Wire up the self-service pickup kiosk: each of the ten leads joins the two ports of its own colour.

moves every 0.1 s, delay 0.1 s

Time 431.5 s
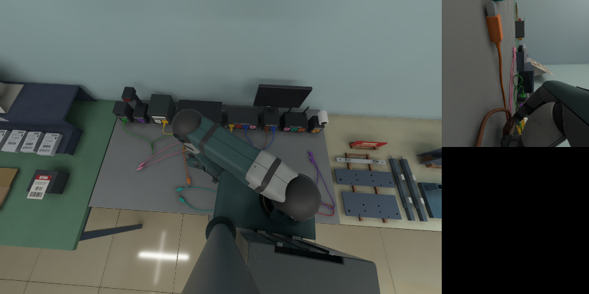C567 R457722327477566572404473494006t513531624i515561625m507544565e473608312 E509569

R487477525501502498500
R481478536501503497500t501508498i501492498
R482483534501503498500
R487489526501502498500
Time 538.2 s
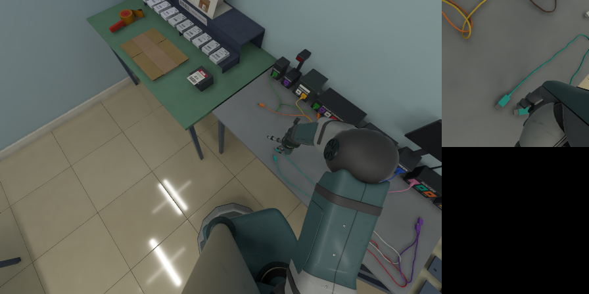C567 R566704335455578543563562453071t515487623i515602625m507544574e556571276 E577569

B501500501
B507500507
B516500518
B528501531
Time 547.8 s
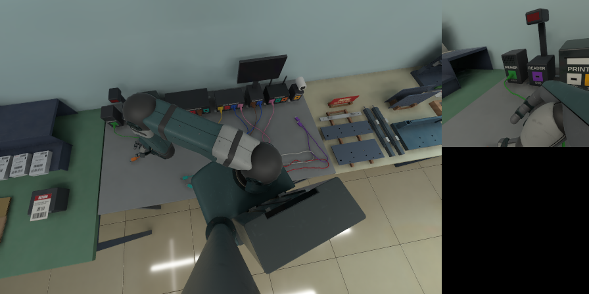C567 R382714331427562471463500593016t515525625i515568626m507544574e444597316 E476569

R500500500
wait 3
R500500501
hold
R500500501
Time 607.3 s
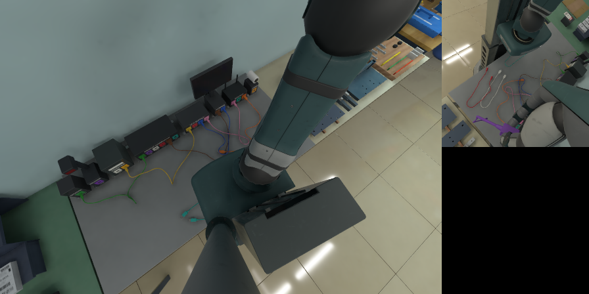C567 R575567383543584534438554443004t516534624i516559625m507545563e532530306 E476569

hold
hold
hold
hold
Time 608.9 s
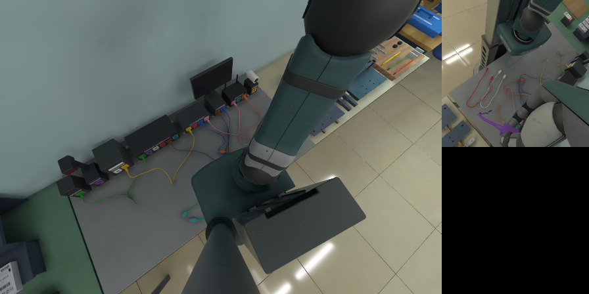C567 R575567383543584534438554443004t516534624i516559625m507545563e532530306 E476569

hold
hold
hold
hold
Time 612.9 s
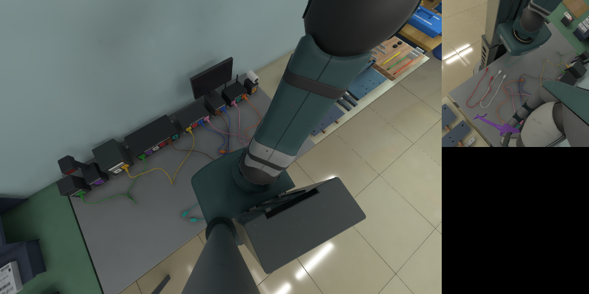C567 R575567383543584534438554443004t515534624i516559626m507545563e532530306 E476569

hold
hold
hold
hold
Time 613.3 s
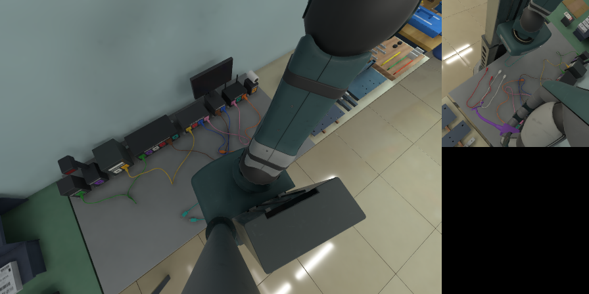C567 R575567383543584534438554443004t515534624i516559626m507545563e532530306 E476569

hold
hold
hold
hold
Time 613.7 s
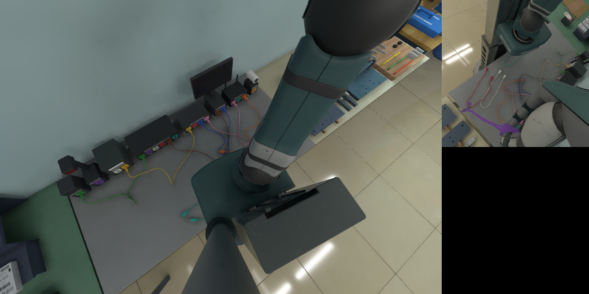C567 R575567383543584534438554443004t515534624i516559626m507545563e532530306 E476569

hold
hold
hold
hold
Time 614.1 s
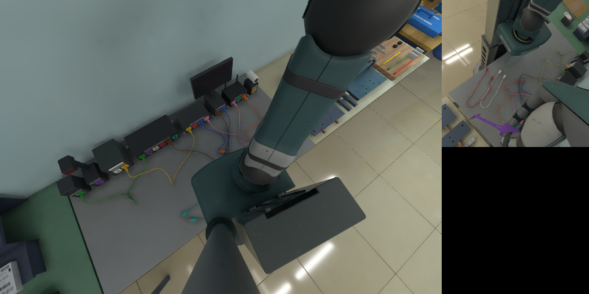C567 R575567383543584534438554443004t515534624i516559626m507545563e532530306 E476569

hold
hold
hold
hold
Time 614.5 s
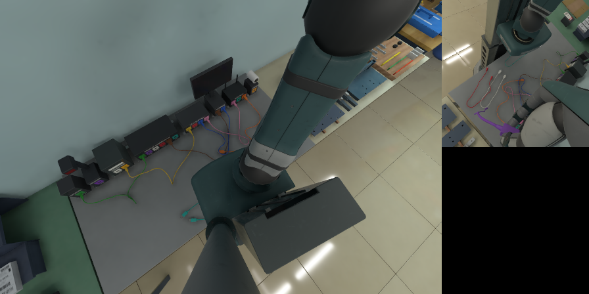C567 R575567383543584534438554443004t515534624i516559626m507545563e532530306 E476569

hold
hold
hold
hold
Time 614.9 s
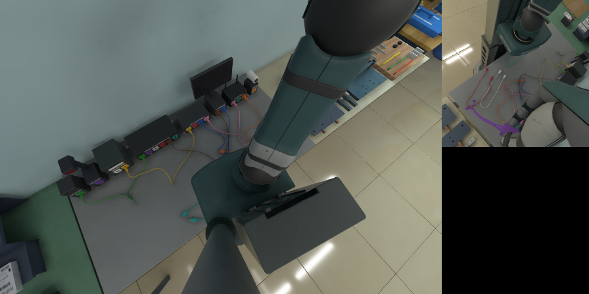C567 R575567383543584534438554443004t515534624i516559626m507545563e532530306 E476569

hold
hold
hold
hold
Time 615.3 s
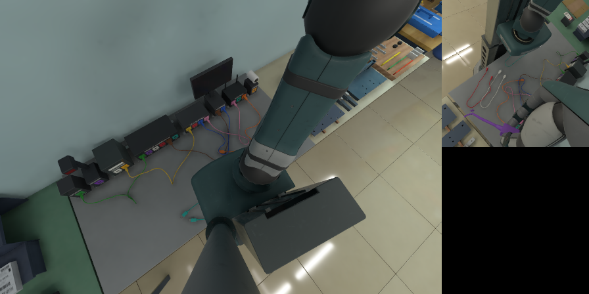C567 R575567383543584534438554443004t515534624i516559626m507545563e532530306 E476569

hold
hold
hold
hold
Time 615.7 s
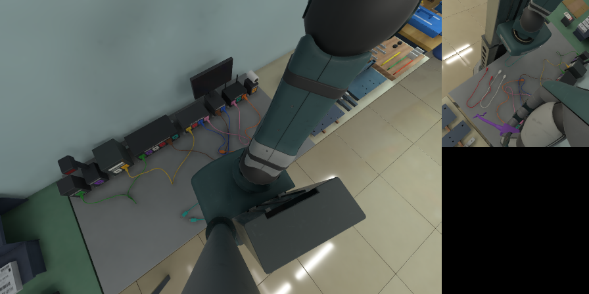C567 R575567383543584534438554443004t515534624i516559626m507545563e532530306 E476569

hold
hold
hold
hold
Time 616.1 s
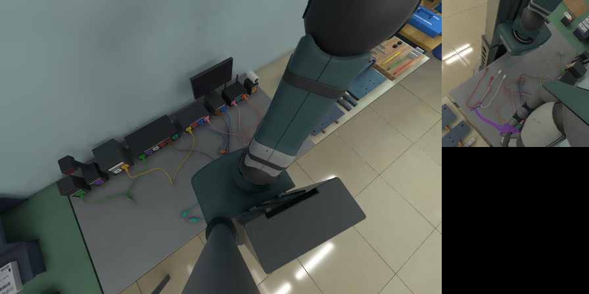C567 R575567383543584534438554443004t515534624i516559626m507545563e532530306 E476569

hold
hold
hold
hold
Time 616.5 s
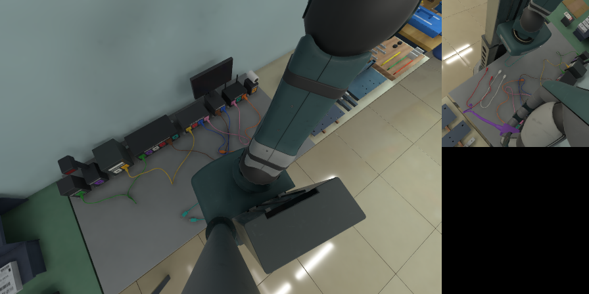C567 R575567383543584534438554443004t515534624i516559626m507545563e532530306 E476569

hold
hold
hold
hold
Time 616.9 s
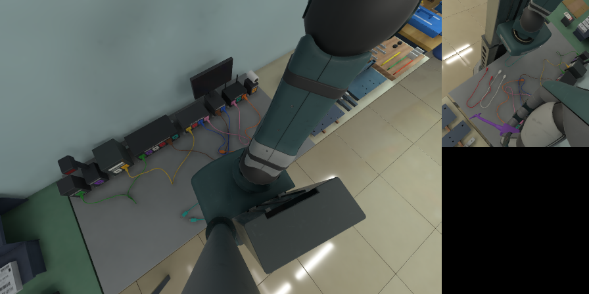C567 R575567383543584534438554443004t515534624i516559626m507545563e532530306 E476569

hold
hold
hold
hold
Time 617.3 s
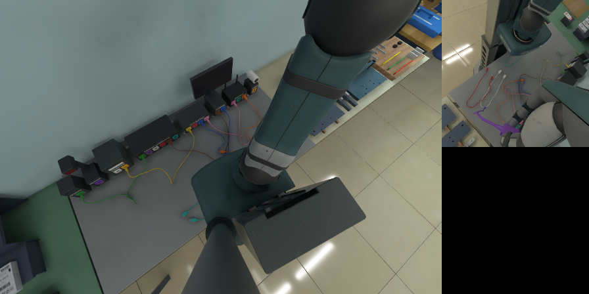C567 R575567383543584534438554443004t515534624i516559626m507545563e532530306 E476569

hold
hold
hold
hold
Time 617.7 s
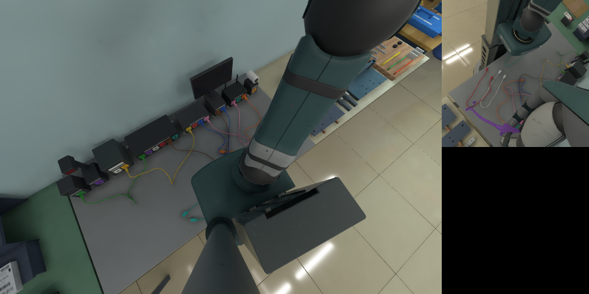C567 R575567383543584534438554443004t515534624i516559626m507545563e532530306 E476569

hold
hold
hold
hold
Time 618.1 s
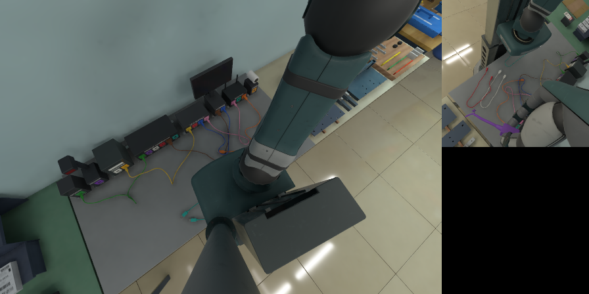C567 R575567383543584534438554443004t515534624i516559626m507545563e532530306 E476569

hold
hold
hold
Rt503519493i503481493
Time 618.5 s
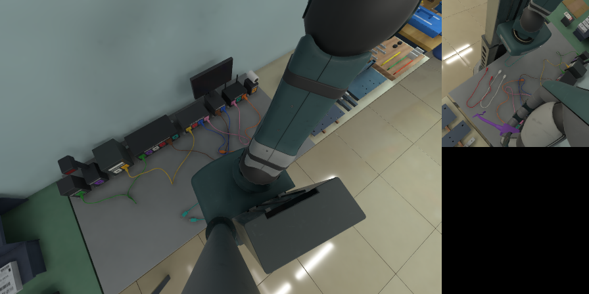C567 R575567383543584534438554443004t515534624i516559626m507545563e532530306 E476569

hold
hold
hold
hold
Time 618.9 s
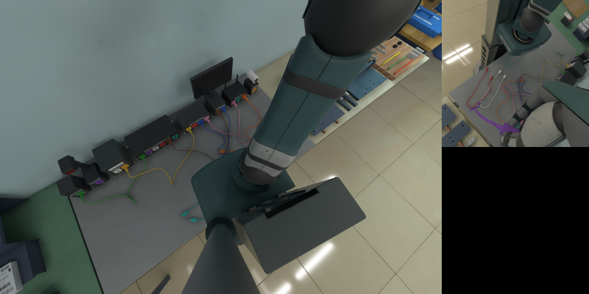C567 R575567383543584534438554443003t516534624i516559626m507545563e532530306 E476569

hold
hold
hold
hold
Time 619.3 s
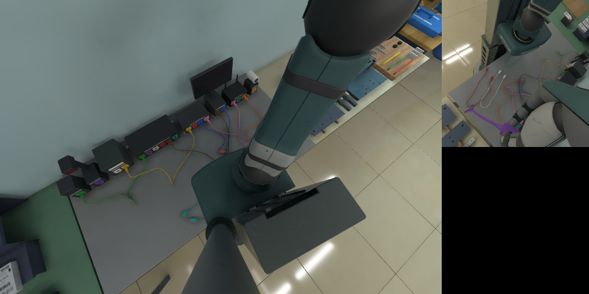C567 R575567383543584534438554443003t516534624i516559626m507545563e532530306 E476569

hold
hold
hold
hold
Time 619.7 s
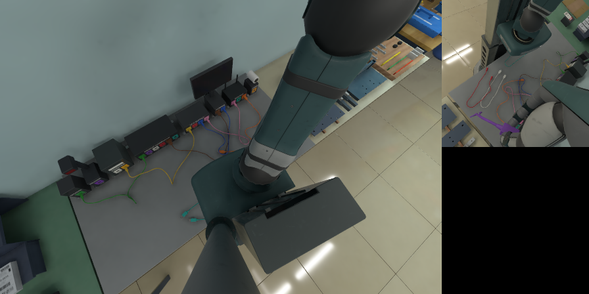C567 R575567383543584534438554443003t516534624i516559626m507545563e532530306 E476569

hold
hold
hold
hold
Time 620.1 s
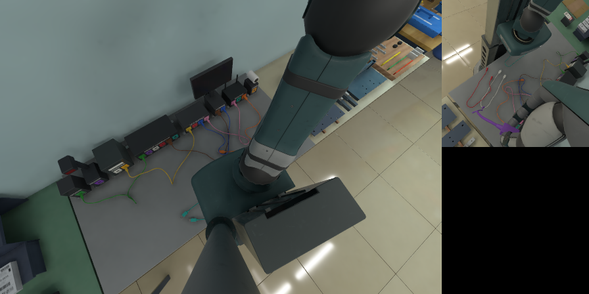C567 R575567383543584534438554443003t516534624i516559626m507545563e532530306 E476569

Rt501518493
hold
hold
hold
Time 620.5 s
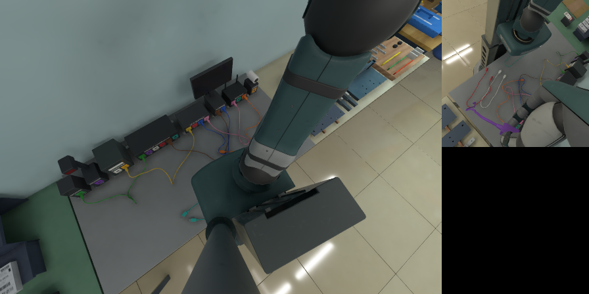C567 R575567383543584534438554443003t516534624i516559626m507545563e532530306 E476569

hold
hold
hold
hold
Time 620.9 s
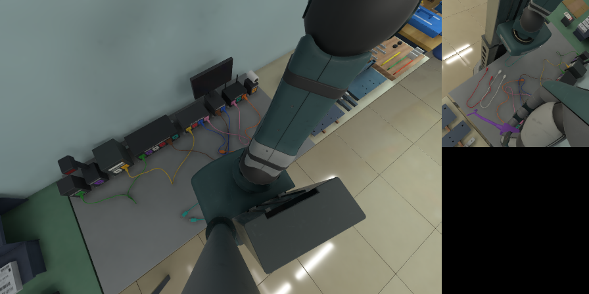C567 R575567383543584534438554443003t516534624i516559626m507545563e532530306 E476569

hold
hold
hold
hold
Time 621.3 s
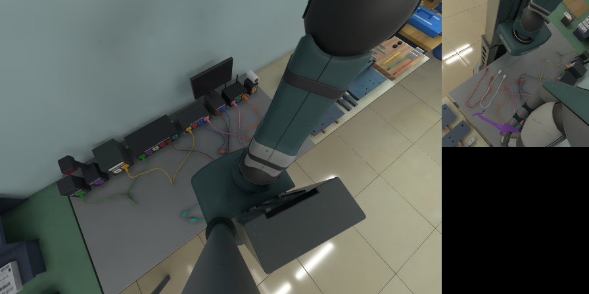C567 R575567383543584534438554443003t516534624i516559626m507545563e532530306 E476569

hold
hold
hold
hold
